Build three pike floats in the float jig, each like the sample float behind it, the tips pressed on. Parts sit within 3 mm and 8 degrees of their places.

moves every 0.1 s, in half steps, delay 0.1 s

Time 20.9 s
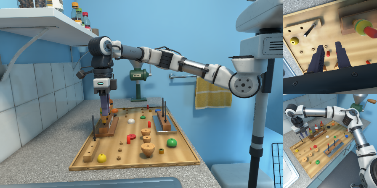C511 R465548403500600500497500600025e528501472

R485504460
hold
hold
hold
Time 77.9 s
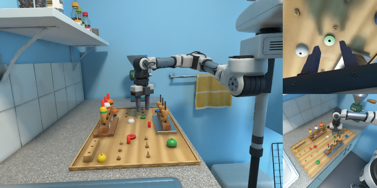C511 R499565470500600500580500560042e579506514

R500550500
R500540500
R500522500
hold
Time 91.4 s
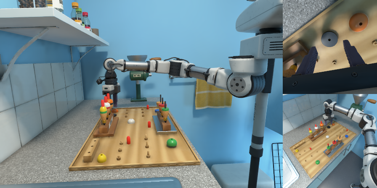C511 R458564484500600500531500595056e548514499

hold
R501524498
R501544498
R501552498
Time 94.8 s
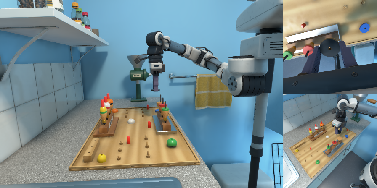C511 R515538461500600500497500600040e587501514

hold
hold
R517506501
R532510502
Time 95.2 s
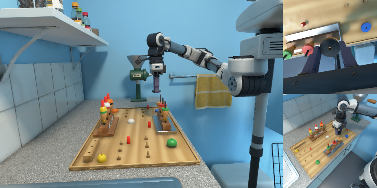C511 R517539461500600500497500600040e588502514

R530516501
R516520500
R506530499
R502538501e506514505
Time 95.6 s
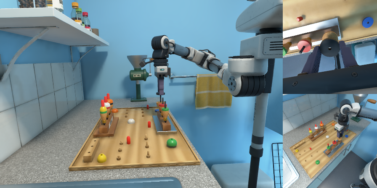C511 R521542461500600500497500600040e592504515

R502544501e505514504
R500542500500500500514
R500526500
hold
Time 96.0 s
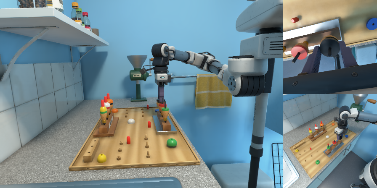C511 R521551461500600500497500600040e592508517

R500500500
R500500500
hold
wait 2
R498470496
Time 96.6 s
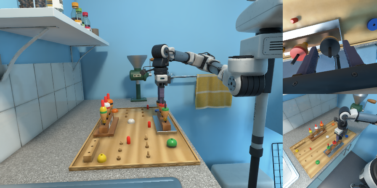C511 R521551461500600500497500600054e592508517

R493442489
R481430470
R468438447500500500481
R454468426
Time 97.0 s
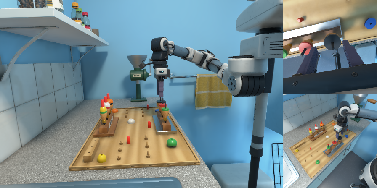C511 R519542459500600500497500600054e589503515

R447500415
R445522408e405478459
R445530408e409480454
R445532408e409490451
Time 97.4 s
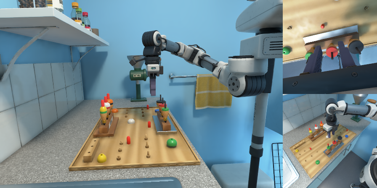C511 R508540439500600500497500600035e566495505

R443534410
R443534410
R445534411
R446532410
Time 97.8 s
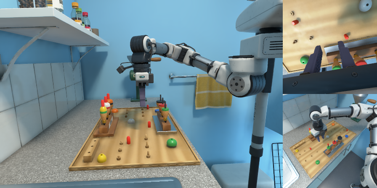C511 R498546423500600500497500600035e552495497

R445532408
R443534410
R443534410
R443534410
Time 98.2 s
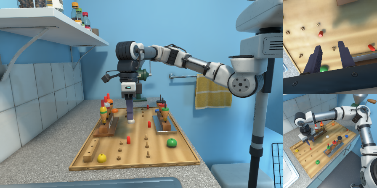C511 R487553404500600500497500600035e535497482

R443532410
R445534411
R447532412
R454528426
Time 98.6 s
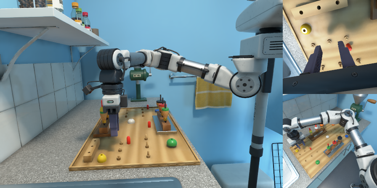C511 R475559386500600500497500600035e523502464

R465520444
R479512471
hold
hold
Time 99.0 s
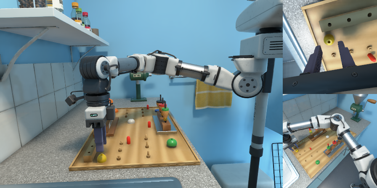C511 R468564373500600500497500600035e517506451

hold
R500522500
R499542502
R499550502
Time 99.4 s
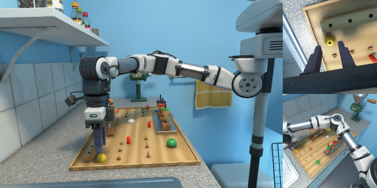C511 R468567374499600500497500600035e517508451

R499538502
R503522500
hold
hold
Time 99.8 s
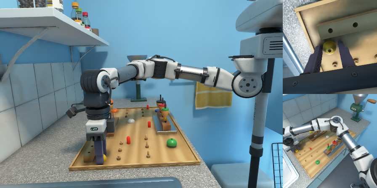C511 R468573374499600500497500600035e517510451

R500500500500500500485
hold
hold
hold
hold
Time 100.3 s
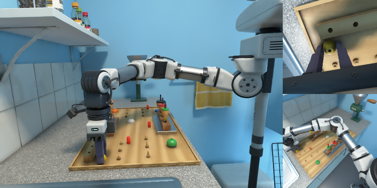C511 R468573374499600500497500600027e517510451

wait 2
R500500500498500499490
hold
R499500502500500500500
hold
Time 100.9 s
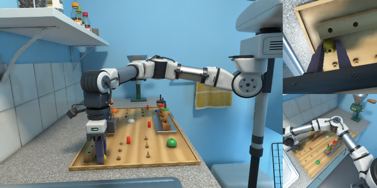C511 R468573374500600500497500600026e517510452

R500496500
R506474505
R516452515
R536442538
R555446556
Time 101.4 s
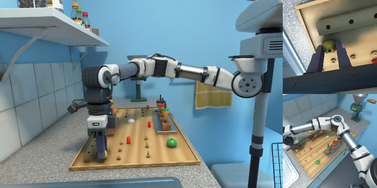C511 R469569375499600500497500600026e518508453

R564452568
R568456569e548464578
R570456570e553462575
R571456571
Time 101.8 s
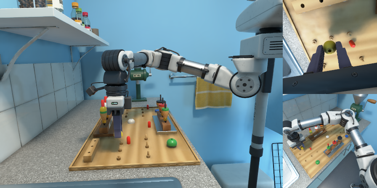C511 R481558388499600500497500600026e526500468

R570456573
R569456571501500498500e556498572
R568456569e553514569
R568458569e559510567
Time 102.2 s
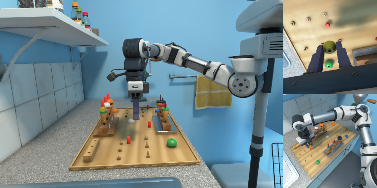C511 R497548404499600500497500600026e540497487

R570456570
R570456570
R565460566
R557468560e575486544
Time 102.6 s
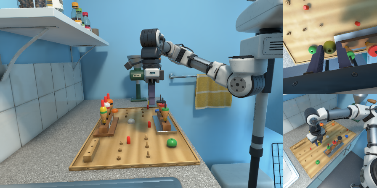C511 R511539418499600500497500600026e555496499

R542490543e559488531
R526510525
R510516510
hold
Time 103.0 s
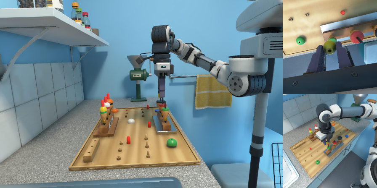C511 R519538426500600500497500600026e564495504

hold
hold
R513506500
R523512500
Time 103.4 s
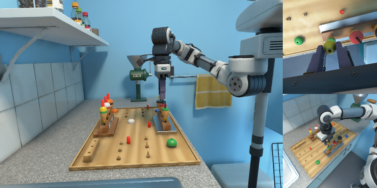C511 R519538426500600500497500600026e564496504

R522516502
R510518500
R503526500
R500532500
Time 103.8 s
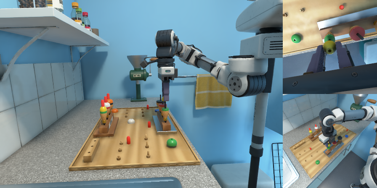C511 R522541426500600500497500600026e565497506

R500532500
R500530500500500500514
R500520500
hold
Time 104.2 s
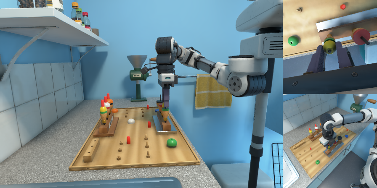C511 R522548426500600500497500600026e565500506

hold
hold
hold
hold
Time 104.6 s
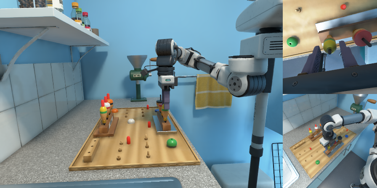C511 R523549426500600500497500600040e565500507

hold
hold
R496474502
R489452507
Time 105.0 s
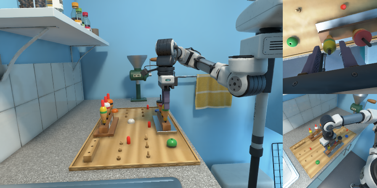C511 R522549426500600500497500600040e565500506

R475450519
R461468530500500500509
R444502542e503510505
R435532551
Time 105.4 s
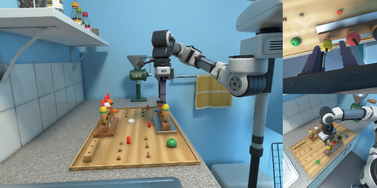C511 R518540430500600500497500600040e565498506

R432550554
R431552553
R431554553
R431556553
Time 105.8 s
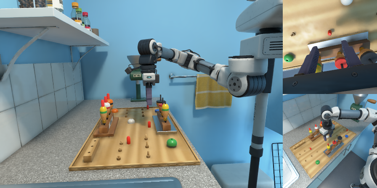C511 R502550442501600500497500600049e564506508

R432556551
R433552549
R445544541
R460534532
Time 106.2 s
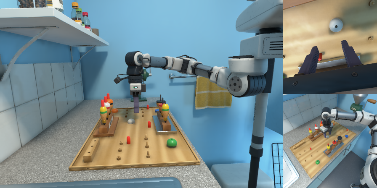C511 R489561452501600500497500600049e560513507

R479518517
hold
R498500499
hold
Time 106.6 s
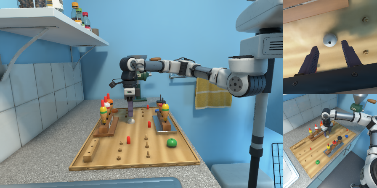C511 R485564455500600500497500600049e560514507

R500504500
R500522500
R500542500
R500548500
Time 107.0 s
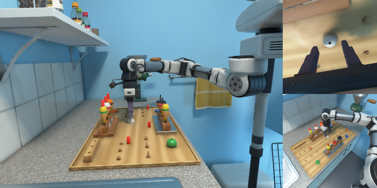C511 R485567455500600500497500600049e559516508

R500538500
R500520500
hold
hold
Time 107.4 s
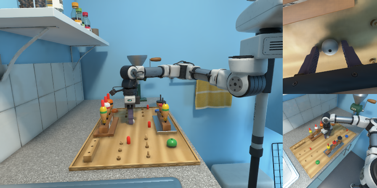C511 R485574455500600500497500600049e559518508

R500500500500500500478
hold
hold
hold
hold
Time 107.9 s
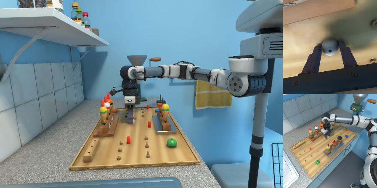C511 R485574455500600500497500600034e559519508

hold
hold
R500500500500500500490
hold
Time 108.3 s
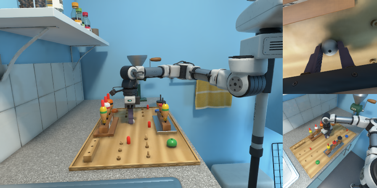C511 R485574455500600500497500600033e559519508

hold
hold
hold
hold
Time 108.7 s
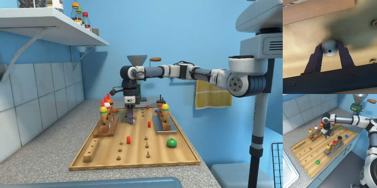C511 R485574455500600500497500600033e559519508

hold
hold
hold
hold
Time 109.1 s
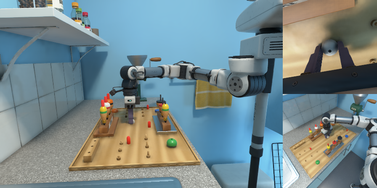C511 R485574455500600500497500600033e559519508

hold
R506474499
R514446495
R531424489
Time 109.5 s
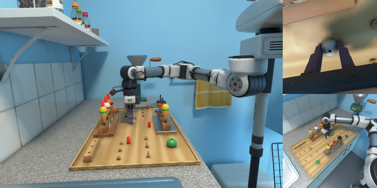C511 R485570455500600500497500600033e560516508

R550422481
R567424476
R575430475
R578432472
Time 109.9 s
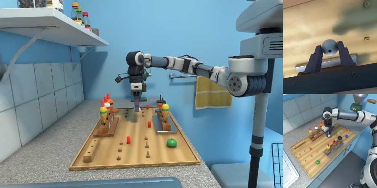C511 R494556452499600500497500600033e565510509

R578434472
R572436473
R564446477
R546466483
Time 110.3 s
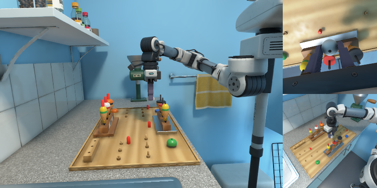C511 R510543446499600500497500600033e573503510

R530488491
R514500495
hold
hold
